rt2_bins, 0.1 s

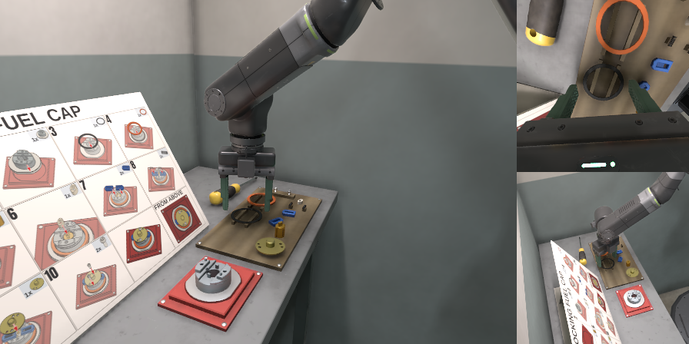R 657 -53 35, 0 0 -100, -84 -54 0, 76. Base. Camera 295 455 344, 51 -78 -35, -83 -56 2

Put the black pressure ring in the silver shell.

0 128 128 124 128 128 128 78 128 128 128
